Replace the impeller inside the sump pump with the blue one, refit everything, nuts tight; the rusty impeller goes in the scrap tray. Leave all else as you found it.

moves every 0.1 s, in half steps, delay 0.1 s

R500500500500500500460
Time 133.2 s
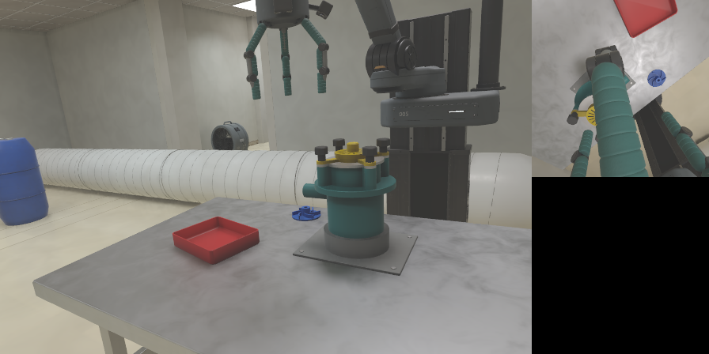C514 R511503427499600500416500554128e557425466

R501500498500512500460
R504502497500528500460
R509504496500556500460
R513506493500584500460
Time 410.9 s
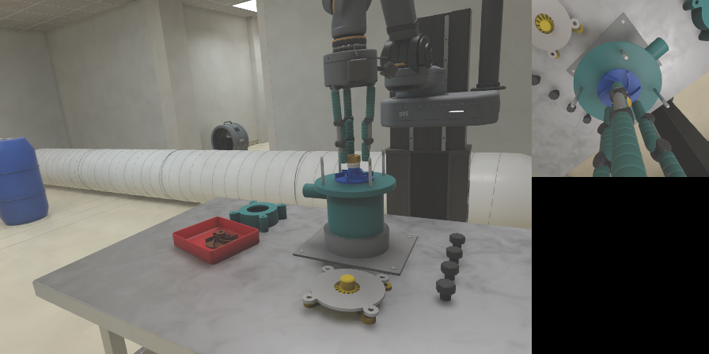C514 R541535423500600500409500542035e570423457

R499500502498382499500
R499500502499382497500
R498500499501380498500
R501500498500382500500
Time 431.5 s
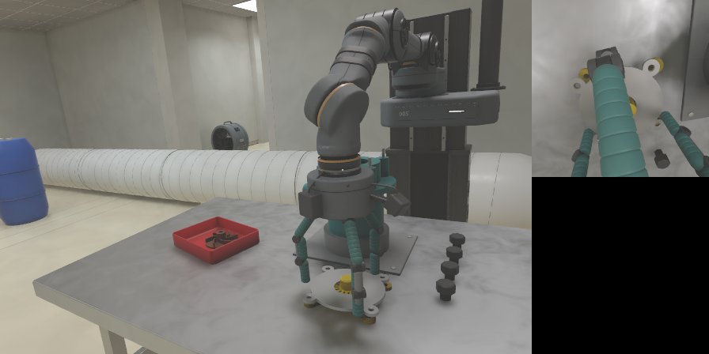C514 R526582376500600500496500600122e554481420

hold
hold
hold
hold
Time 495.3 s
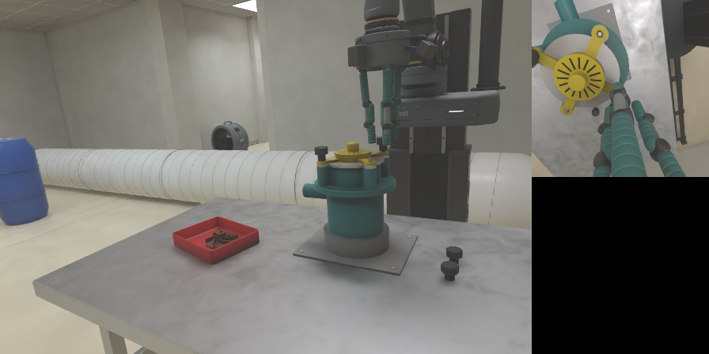C514 R558528426500600500499500600033e587418463

R499500502500382500500
R497500501499380497500
R500500500499382497500
R500500500500382500500
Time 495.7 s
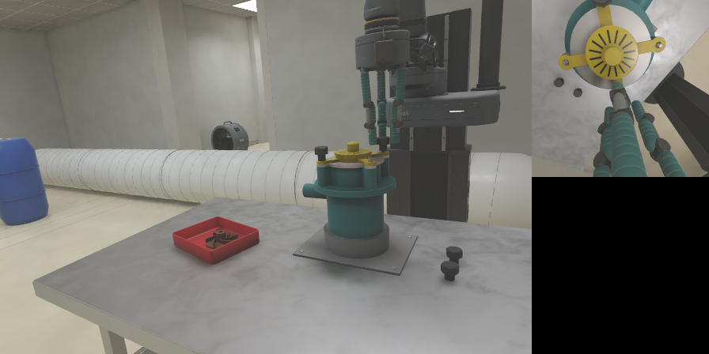C514 R558528426500600500421500561033e584418465

R500500500500382500500
R500500500501382498500
R500500500499382497500
R498500499499380497500
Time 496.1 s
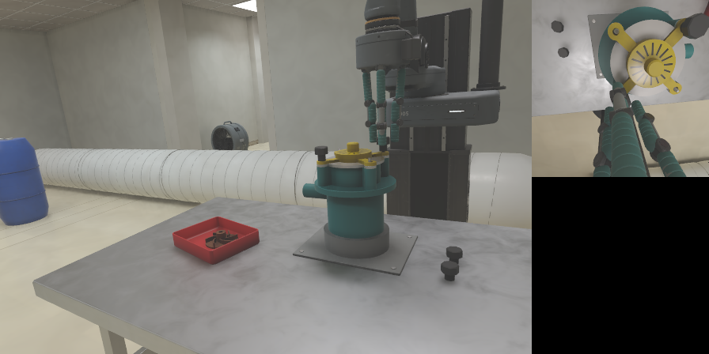C514 R558528426500600500403500477033e581418467

R498500499498382499500
R500500500500382500500
R500500500500382500500
R500500500501386498500
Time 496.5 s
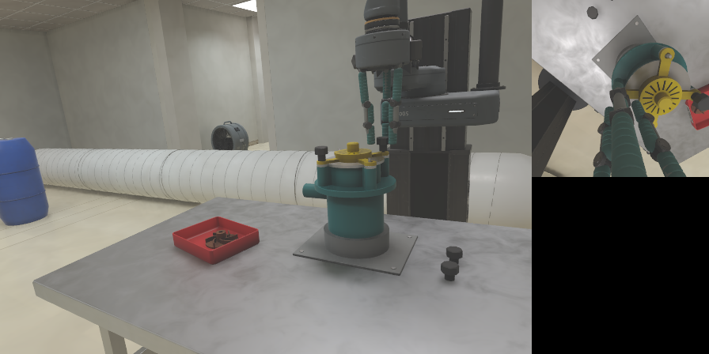C514 R558528426499600500458500409033e578418469

R500498500499400497500
R500500500498420499500
R500500500500456500500
R500500500500486500500
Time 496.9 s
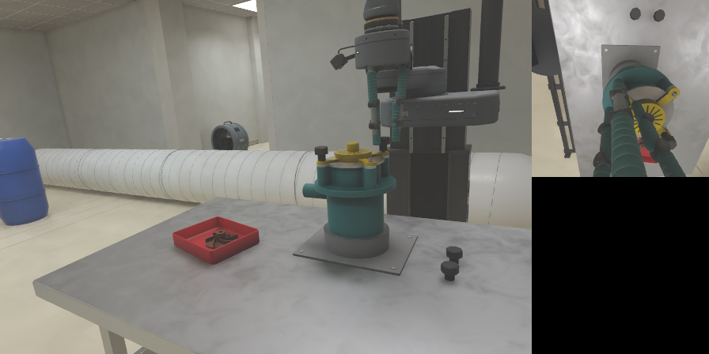C514 R558528426500600500524500403033e575418470

R500500500
hold
hold
hold
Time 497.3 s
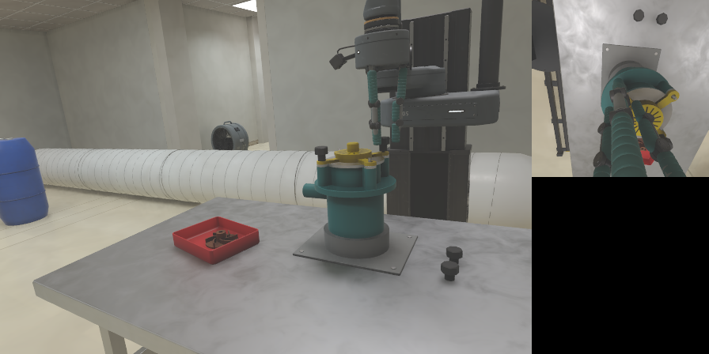C514 R558528426500600500527500404033e575418470

R500500500500508500483
R500500500500520500500
R500500500500558500500
R500500500500598500500
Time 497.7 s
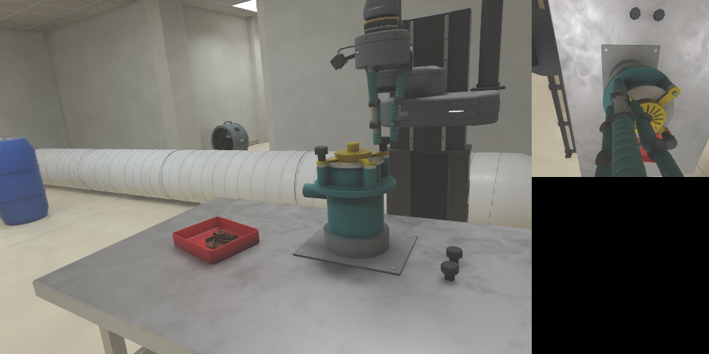C514 R558528426500600500514500401026e576418470

R501500498502614501500
R501500498502618501500
R501500498500616500500
R500500500500618500500
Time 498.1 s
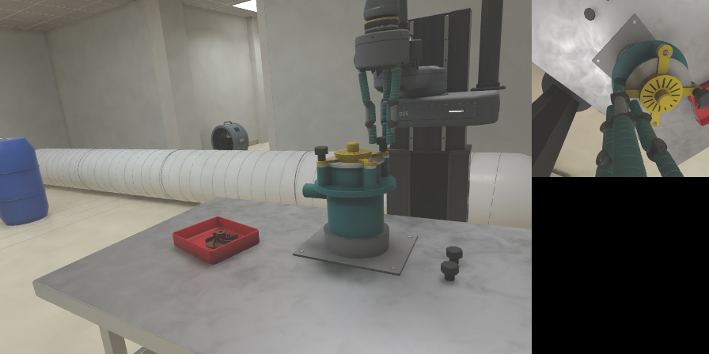C514 R558528426500600500435500424025e578418469

R500500500500618500500
R500500500500618500500
R500500500502618501500
R500500500502618501500
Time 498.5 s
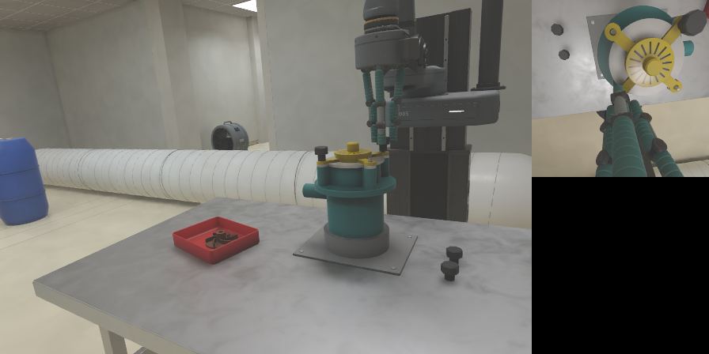C514 R558528426500600500400500503025e580418467

R500500500502618501500
R500500500502616501500
R500500500502616501500
R500500500502618501500
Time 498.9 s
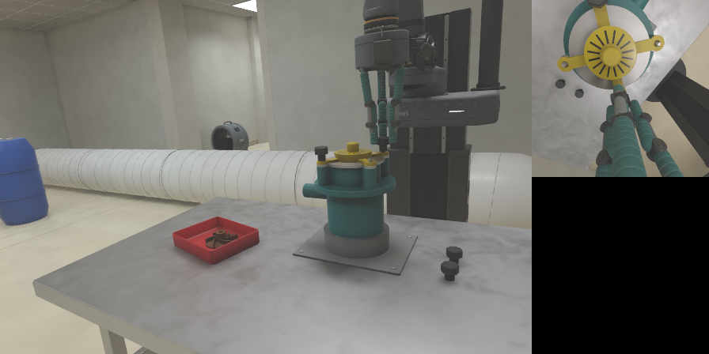C514 R558528426500600500439500579025e584418465

R500500500502618501500
R500500500502616501500
R500500500502616501500
R502500501502616501500
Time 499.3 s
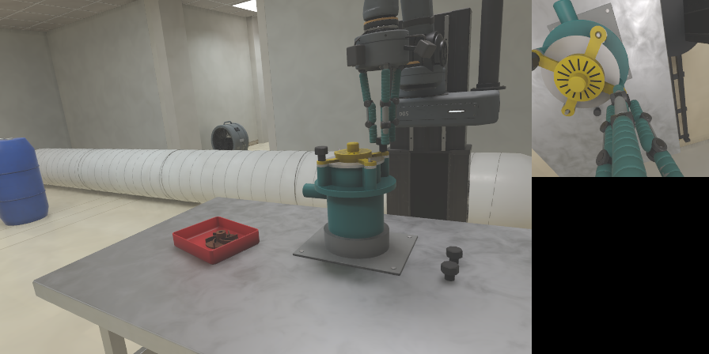C514 R558528426500600499524501597025e587418463

R502502501503618499500
R502502501503618499500
R502502501503618499500
R502502501503614499500
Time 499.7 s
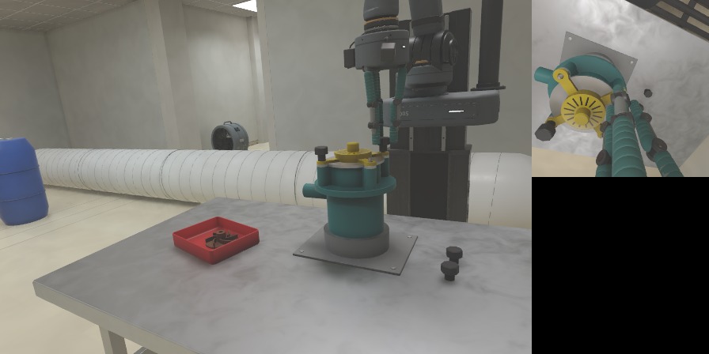C514 R558528426500600499594501533025e591418461

R502502501503596499500
R503500499503570499500
R503500499501538498500
R503500499501512498500
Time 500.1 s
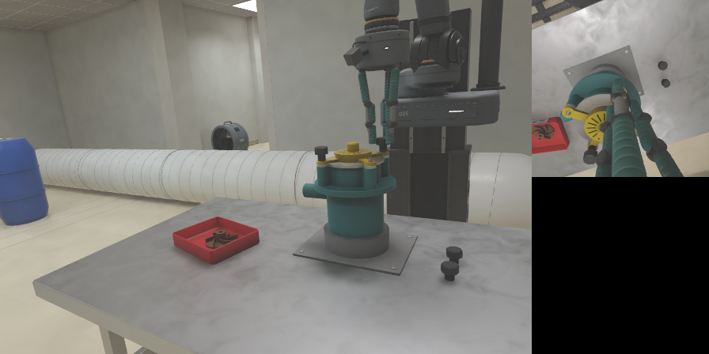C514 R558528426499600500598501480025e592419460

hold
hold
R502500501501492498510
R502500501501478498508
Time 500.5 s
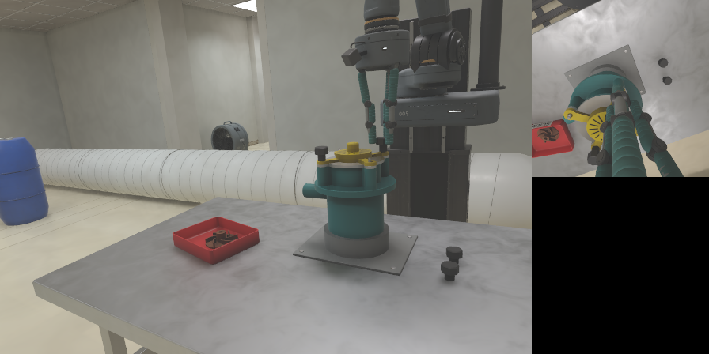C514 R558528426499600500598501479025e592419460

R502500501501442498500
R500500500500402500500
R498500499500384500500
R498500499499382497500
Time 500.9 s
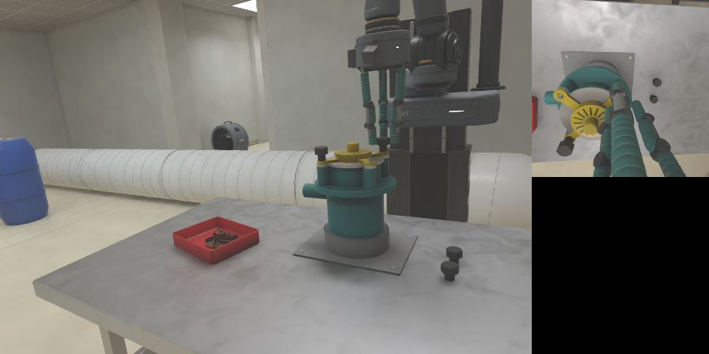C514 R558528426499600500595501532033e591418460

R500500500499384497500
R500500500498382499500
R500500500498382499500
R500500500500382500500
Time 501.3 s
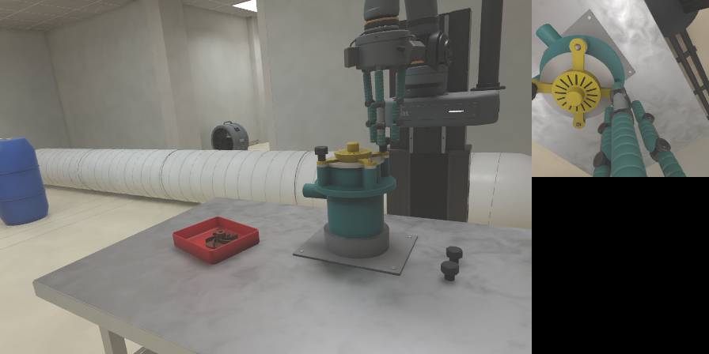C514 R558528426500600500535500594033e588418462

R498500499500382500500
R500500500499382497500
R499500502499382497500
R499500502498384499500
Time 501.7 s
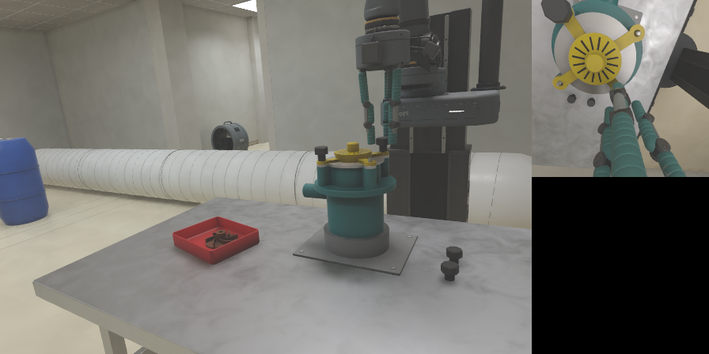C514 R558528426500600500449500586033e585418464

R500500500498382499500
R500500500501384498500
R500500500501382498500
R498502499500382500500
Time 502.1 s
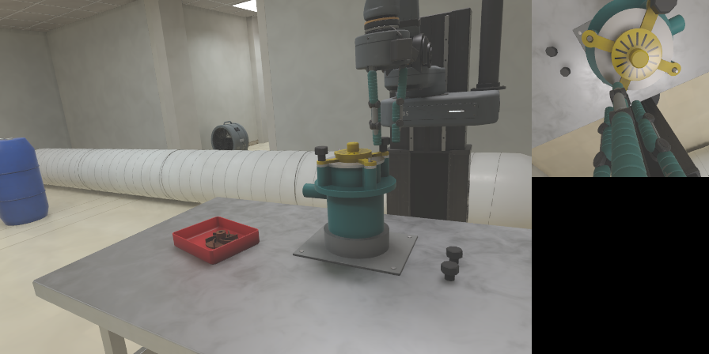C514 R558528426500600500401500514033e582418466

R498500499498382499500
R500500500499384497500
R500500500501384498500
R500500500500382500500
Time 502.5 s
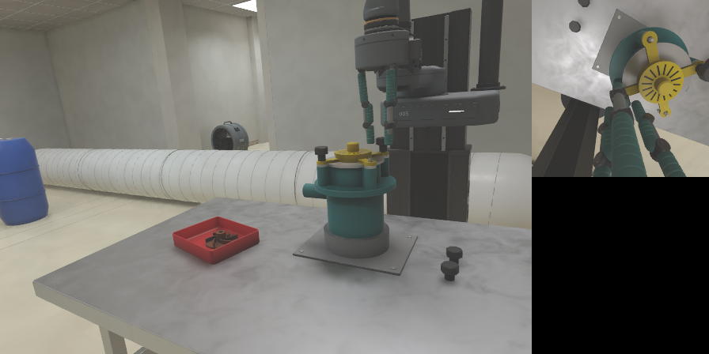C514 R558528426500600500427500432033e579418468

R500500500498382499500
R500500500498386499500
R500500500500404500500
R500500500500428500500
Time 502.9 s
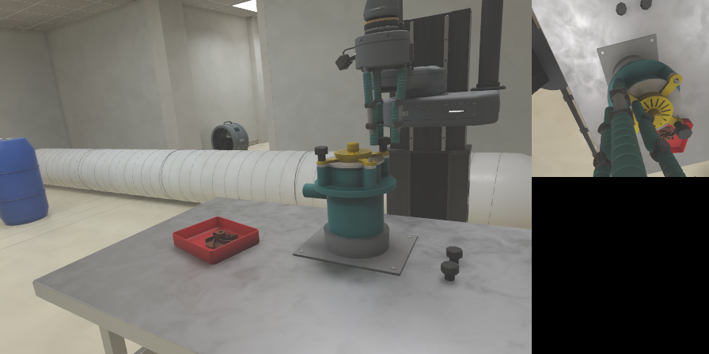C514 R558528426500600500504500400033e576418470

R500500500501462498500
R500500500501488498500
hold
hold
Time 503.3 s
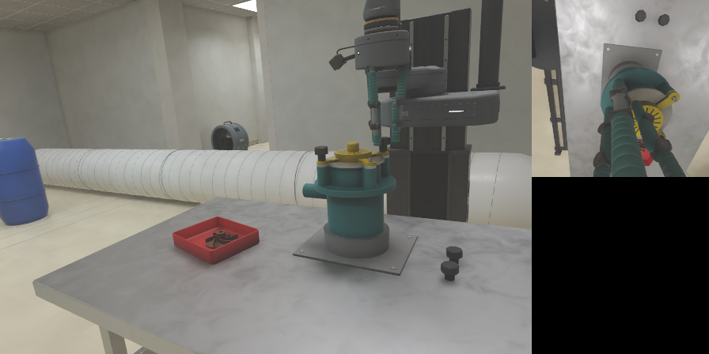C514 R558528426500600500529500404033e575419470

R500500500500508500483
R500500500500520500500
R500500500499558502500
R500500500499596502500
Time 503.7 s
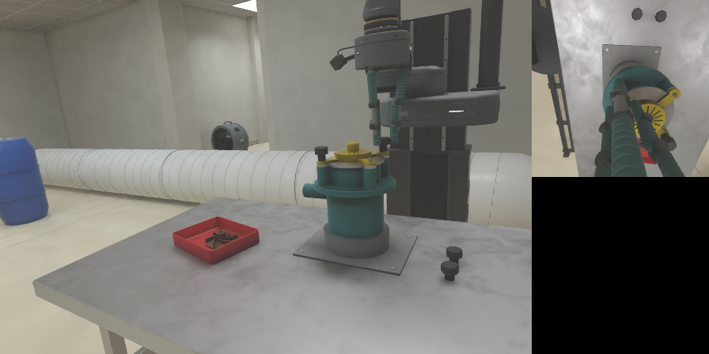C514 R558528426500600500517500401027e575419470

R499500502500614500500
R499500502500618500500
R499500502502618501500
R500500500502616501500
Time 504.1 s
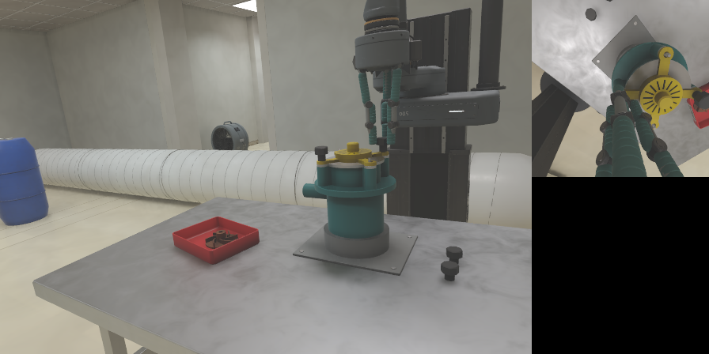C514 R558528426500600500437500423025e577418469

R500500500502618501500
R500500500502618501500
R500500500502618501500
R502500501502618501500
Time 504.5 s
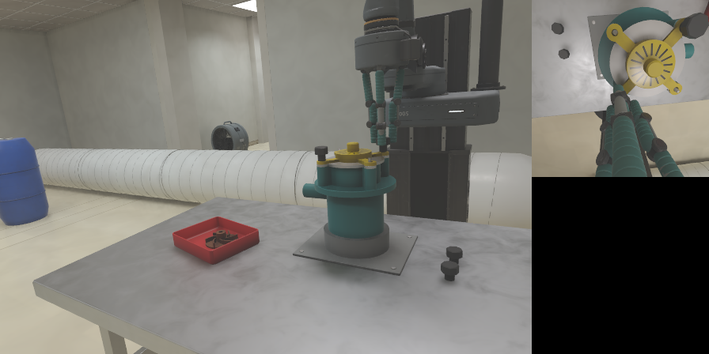C514 R558528426500600500400500501025e580418467

R502500501502616501500
R502500501502616501500
R502500501502618501500
R502500501502616501500
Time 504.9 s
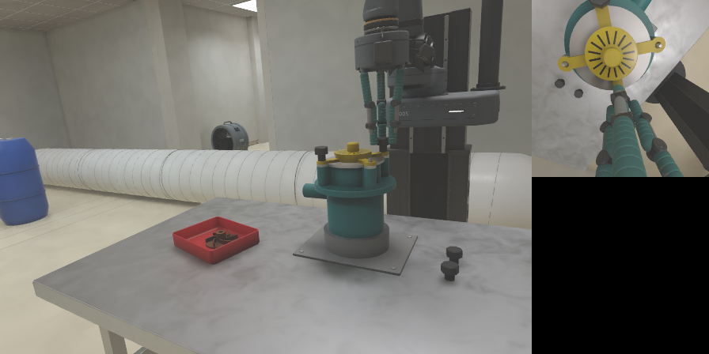C514 R558528426500600500438500578025e583418465

R503500499502616501500
R503500499502616501500
R501500498503616499500
R501500498503618499500
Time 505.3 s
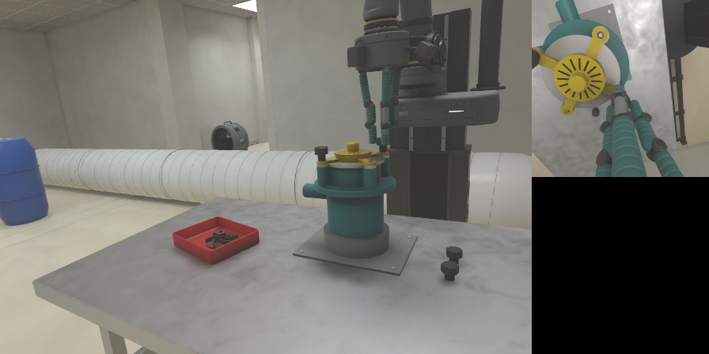C514 R558528427500600500520500598025e586418463

R501500498502618501500
R501500498500618500500
R501500498502618501500
R501500498502614501500
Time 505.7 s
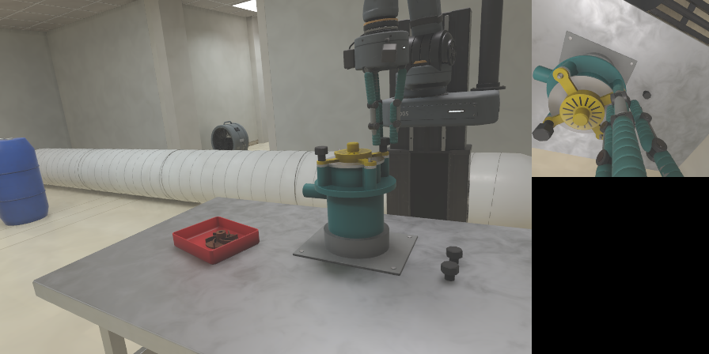C514 R558528427500600500589500545025e589418461

R501500498502594501500
R501500498502570501500
R500500500502538501500
R500500500500514500500
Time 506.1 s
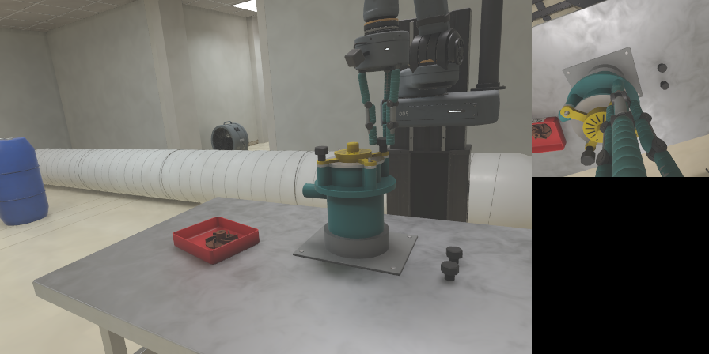C514 R558528426500600500599500484025e591419460

hold
hold
R500500500500492500510
R500500500500478500508
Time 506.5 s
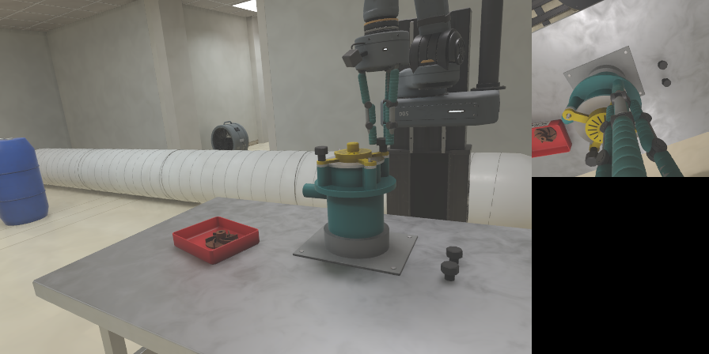C514 R558528426500600500598500481025e591419460

R500500500500440500500
R500500500500404500500
R500500500500386500500
R500500500500382500500
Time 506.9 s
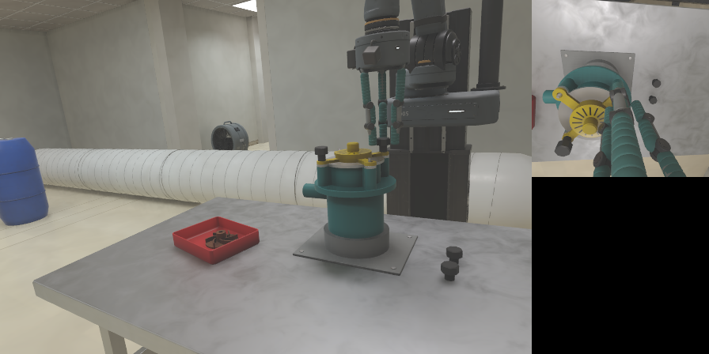C514 R558528426500600500594500533033e590418460

R500500500498382499500
R498500499499384497500
R497500501501384498500
R500500500500384500500
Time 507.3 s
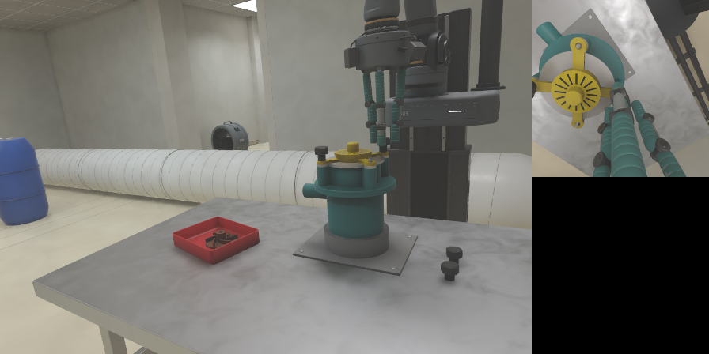C514 R558528426500600500533500594033e588418462

R502500501498382499500
R500500500499382497500
R498500499499384497500
R498500499498384499500
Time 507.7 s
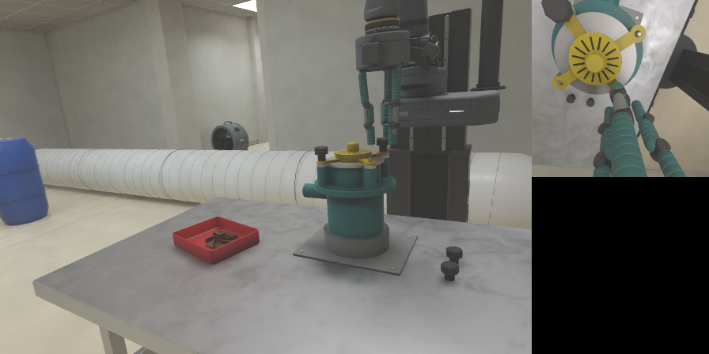C514 R558528426500600500448500585033e585418464

R500500500498382499500
R502500501500384500500
R500500500501384498500
R500500500501382498500
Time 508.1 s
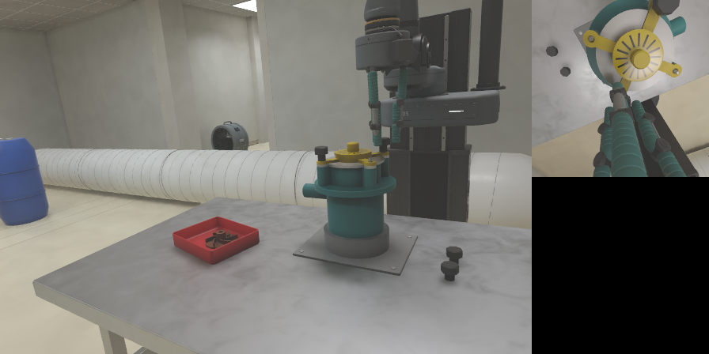C514 R558528426499600500401499513033e582418466

R499500502498382499500
R499500502498384499500
R500500500501382498500
R499500497501382498500
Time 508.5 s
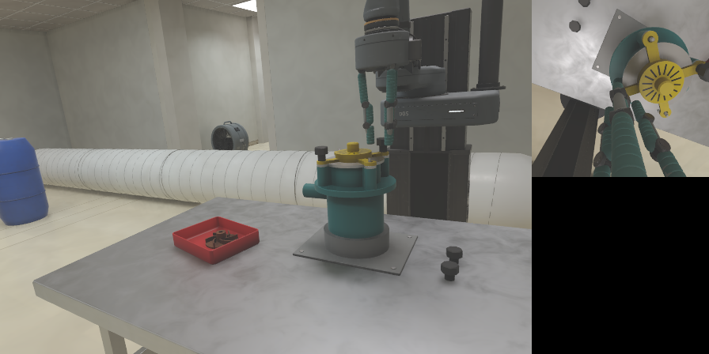C514 R558528427500600500427500431033e578418468

R498500499498384499500
R499500502498388499500
R500500500500406500500
R501500498500428500500
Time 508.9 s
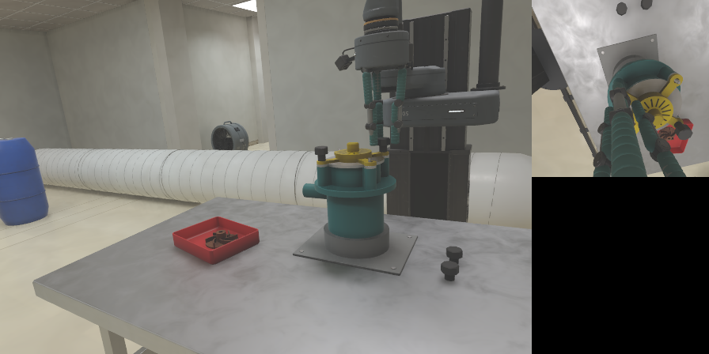C514 R558528427500600500504500400033e576418470

R500500500500462500500
R500500500500488500500
hold
R500500500
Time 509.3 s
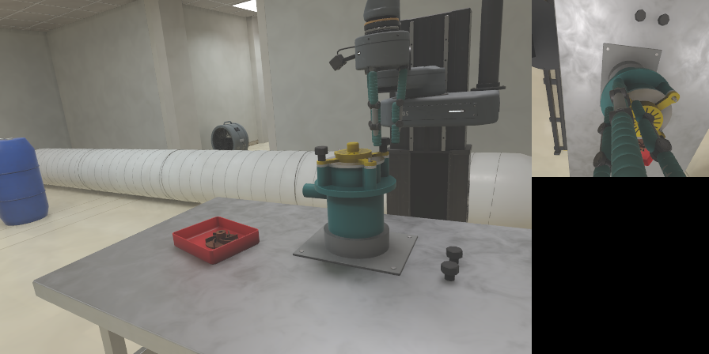C514 R558528426500600500529500404033e575419470

R500500500500502500483
R500500500500508500500
R500500500500520500500
R500500500500558500500
R500500500500596500500
